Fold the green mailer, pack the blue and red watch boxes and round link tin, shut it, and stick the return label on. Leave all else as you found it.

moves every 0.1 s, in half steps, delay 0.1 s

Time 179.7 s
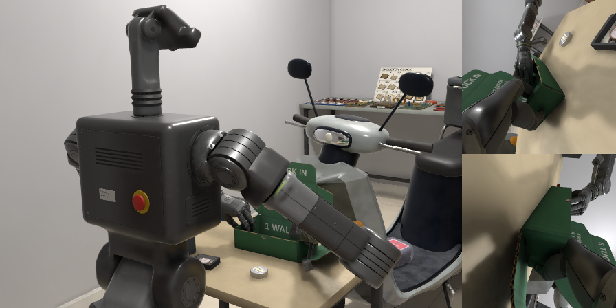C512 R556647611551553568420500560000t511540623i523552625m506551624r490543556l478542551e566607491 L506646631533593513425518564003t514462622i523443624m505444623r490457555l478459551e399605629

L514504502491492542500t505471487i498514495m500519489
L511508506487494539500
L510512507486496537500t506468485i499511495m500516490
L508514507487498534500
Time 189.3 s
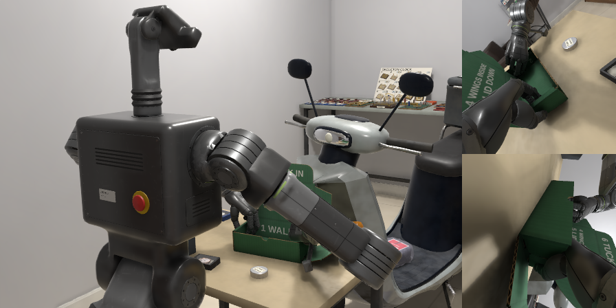C512 R555648611550553568420499560000t511540623i523552625m506552624r490543556l478542551e565607491 L506646627502600502416501554007t518467624i524444624m504445623r490457554l478458551e410600633

L494526507t500500499i501497500m500497500
Lt499504499i501495500m500495500r500500503l500501501
Lt498504500i500495501m501495501r500501505l500500503
Lt497504500m502495502r500502511l500501504
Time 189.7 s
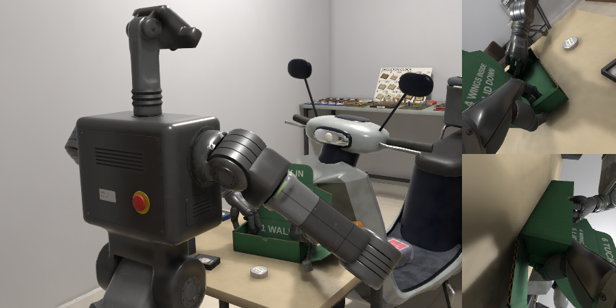C512 R555648611550553568420499560000t511540623i523552625m506552624r490543556l478542551e565607491 L506647627502600502415501553016t517470624i525439624m504440623r490457553l478458552e410600633

Rt507529486i497486493m498486492 Lt498501501i499498501r500502514l501502506
R499512498498500501500t502510497i499495498m499495498 Li499499500m501498501r499502515
R499508498500500500500t500499500i499501500m499500500 L494526505l501501502
R498506501i499502500m499502500 L495526504t500499500i500499500m500499500r499500512l501500502
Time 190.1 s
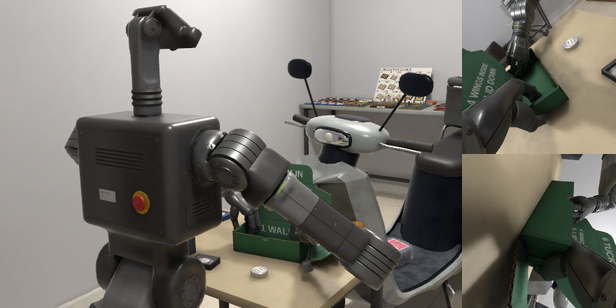C512 R555648611550553569420499560000t510538624i524552625m506552625r490543556l478542551e565608490 L506646627503600502415501553020t515471625i524437625m506437625r490460560l478460558e410600633

R501502502t501500499i500503500m500502500 L497528503r500499512
R501498502t501499500i500503500m500503500 Lr500499513
R501496502t502496500i499507500m500507500r500499501l500499501 L497530503r500499514l500501501
R501496502t503489500i500511500m500511500r500497503 L496532502r500498514
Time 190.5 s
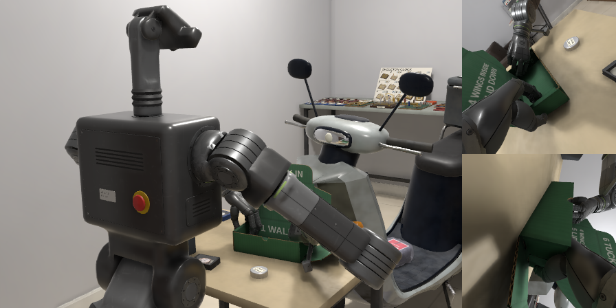C512 R554648611550553568420500560005t511536624i523556625m506556625r490542556l478541551e565607490 L506646627503600502415502553020t515471625i524436625m506436625r490461562l478461559e410600633

R502496504t504488500r500498506l501498505 Lr499497515
R502496504t503494500r500499504l501499504 L495534503l501500500
R502492504t502500500r500500503l501498504 L495536503r499496515
R503486501r500500502l501499505 Lr499495516
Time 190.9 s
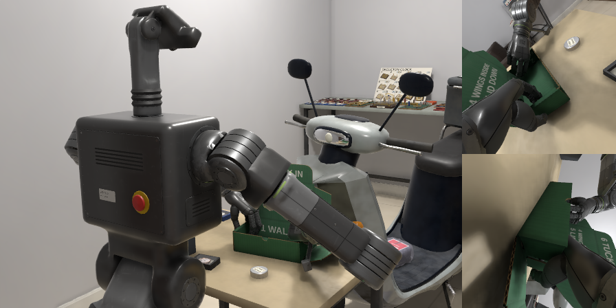C512 R554646610550553568420499560024t515527624i524565625m506565625r490540561l478539555e565607490 L506646627504600502415502553020t515471625i524436625m506436625r490462563l479461560e410600633

R502476499r500500502 L495538503
R497458493r500500502 Lr499495516
R492442486497498503500r500500502 Lr500494516
R492440482485494516500r500500502
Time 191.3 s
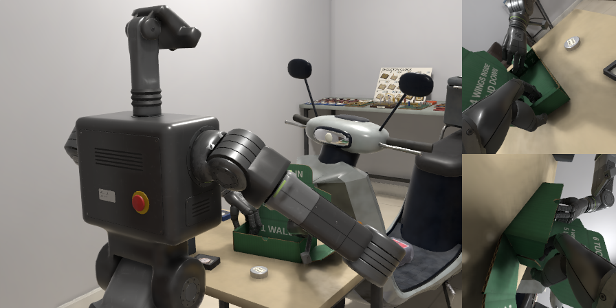C512 R553637608550554568419499559022t515528624i524565625m506565625r490540564l479539559e568603488 L506646627505600503415502553020t515471625i524436625m506436625r490461564l479461560e409600633

R493446479473488528500r500500502 Lr499494516
R501454478466486536500
R508462479464486536500e533430509
R515466480465486538500e515464509 Lr499495516
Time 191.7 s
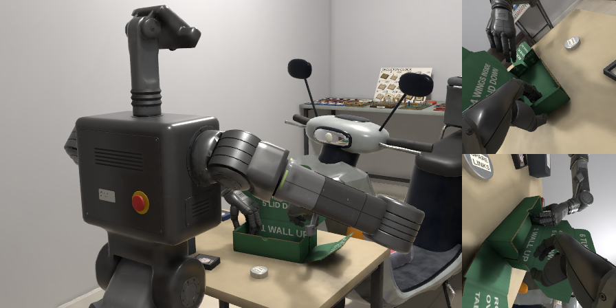C512 R552628603530576558415493553022t515528624i524565625m506565625r490540566l479539560e578586490 L506646628505600503415503552020t515471625i524436625m506436625r490461565l479461560e409600633

R519472478464484541500
R528476479462484542500
R535482480462484542500
R548490476469486538500
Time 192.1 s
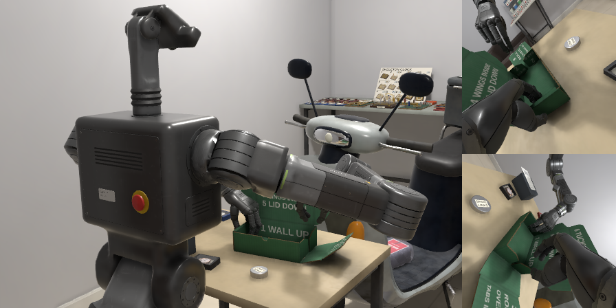C512 R556623596499593536413481546022t515528624i524565625m506565625r490540566l479539560e579583494 L506646628505600503415503552020t515471625i524436625m506436625r490460565l479461560e409600633

R564500466484488532500
R589510450496492526500
R620522436506494522500
R614522441508498516500
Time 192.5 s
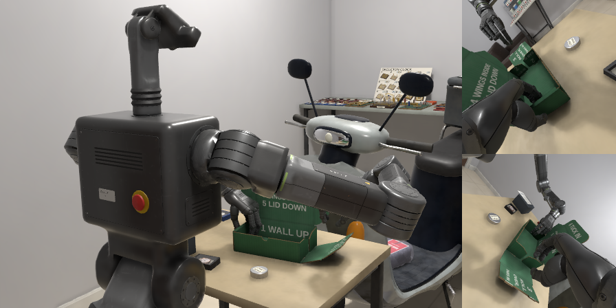C512 R573625585478592532416466541022t515528624i524565625m506565625r490540566l479539560e578585493 L506646628505600503415503552020t515471625i524436625m506436625r490460565l479461560e409600633

R563514469504500509500
hold
R501502506
hold
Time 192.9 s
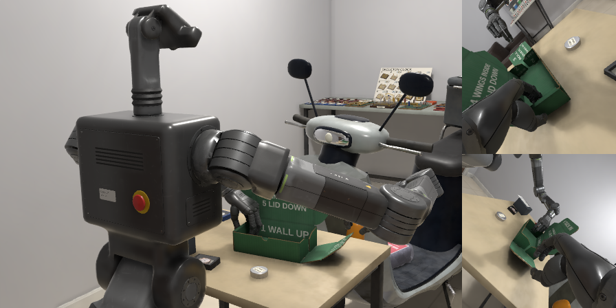C512 R580626581474590534417461540022t515528624i524565625m506565625r490540566l479539560e578585493 L507646628505600503415503552020t515471625i524436625m506436625r491460565l479461560e409600633

hold
L496540500
hold
R503502507 Lr498496516
R506504508
hold
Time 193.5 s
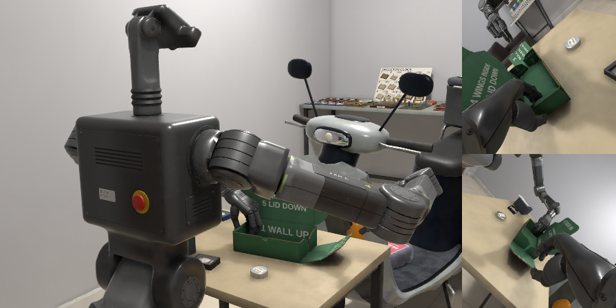C512 R581626582474591534417461540022t515528624i524565625m506565625r490540566l479539560e578586494 L507646627505600503415502552020t515471625i524436625m506436625r490461565l479461560e409600633

R503502505
Lr500496515
hold
R506510504501498502500t500495500i500505500m500505500e501498502 L494538501t500496500i500502500m500503500r501498507
R516542497507498510500t500490500i500510500m500510500e497516517 L493530503494498511500t500494500i500504500m500504500r501499503
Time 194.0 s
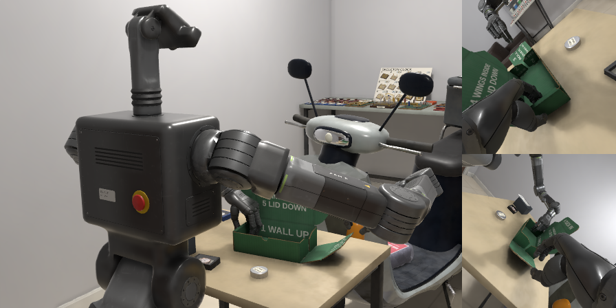C512 R581627582474590534417461540024t515527624i524566625m506566625r490540566l479539560e578585495 L507646627505600503415502552019t515470625i524436625m506437625r489461565l478461560e409600633

R523572494511496519500t500485500i500515500m500515500e485536535 L491522504493494510500m500504500r501499502
R515582495512496521500t500485500i500515500m500515500 L491514504t500500499i500504500m500504500r500500502
R493564508510496517500 L492508506494498507500t500500499i500504500m500504500
R452514531508496516500 L494506505i500504500m500504500
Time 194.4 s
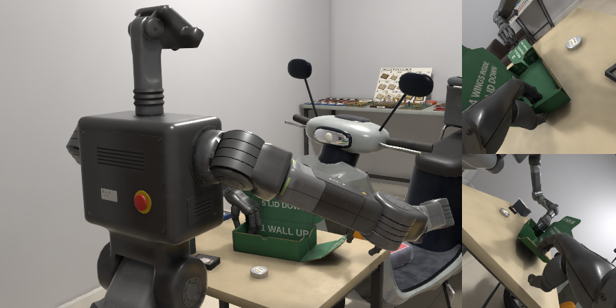C512 R584642581461583540423447534057t515511624i524583625m506583625r490540566l479539560e575594503 L506646628501600502414500551013t515469624i524441625m506442625r490459563l479461560e409599633

R419466548507496515500 L495504504i500504500m500504500
R400448559508498512500e496510486 Lt500499500i500505500m500504500
R402454556507498510500m500501501e495508494 L496504502i500505500m500504500
R416466547506498513500e491514504 Li500505500m500504500
